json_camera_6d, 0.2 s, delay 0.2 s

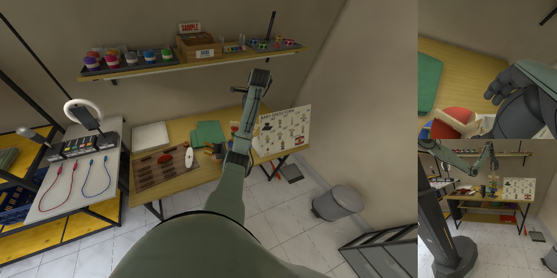R 202 -153 782, 0 71 71, 24 -68 69, 67, tips 20 13 149, 27 100 150, 6 100 150, -16 101 146. Base. Head -11 48. Camera 1663, 0 -67 -74
{"arm": {"position": [0.202, -0.153, 0.782], "rotation": [-0.972, -0.168, 0.166, 0.236, -0.685, 0.690], "gripper": 0.067, "thumb": [0.020, 0.013, 0.149], "index": [0.027, 0.100, 0.150], "middle": [0.006, 0.100, 0.150], "ring": [-0.016, 0.101, 0.146]}, "base": [0.000, 0.000, 0.000], "head": [-0.191, 0.835]}

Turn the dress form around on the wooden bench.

{"arm": {"position": [0.202, -0.150, 0.778], "rotation": [-0.999, 0.036, -0.038, -0.052, -0.714, 0.698], "gripper": 0.068, "thumb": [0.020, 0.013, 0.149], "index": [0.027, 0.100, 0.150], "middle": [0.006, 0.100, 0.150], "ring": [-0.016, 0.100, 0.146]}, "base": [0.000, 0.000, 0.000], "head": [-0.190, 0.835]}
